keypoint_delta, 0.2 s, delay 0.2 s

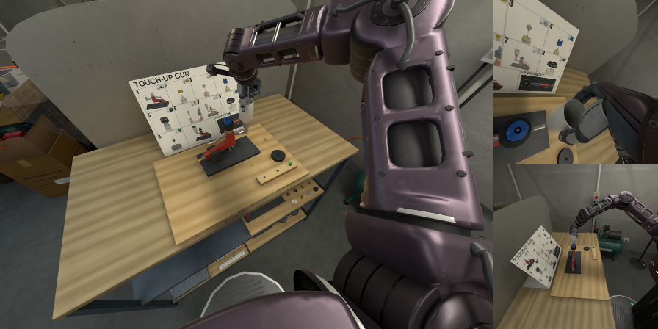R -3 296 515, 1 100 -1, 24 1 97, 54, tips 13 6 104, 20 73 105, 5 73 105, -8 33 54, -17 32 48. Base. Camera 1380, 0 77 64, 100 0 0

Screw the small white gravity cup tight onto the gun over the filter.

R500499500566500514433499493t500500500i500501500m500500500r500500501l500500501 B500500500
